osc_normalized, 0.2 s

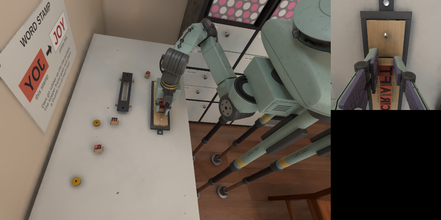R 525 -9 57, 0 0 -100, 100 0 0, 23. Base. Camera 634 431 658, -16 -57 -80, -98 3 18

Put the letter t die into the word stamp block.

[0.000, 0.000, -0.014, 0.000, 0.000, -0.014, 0.81, 0.000, 0.000, 0.000]
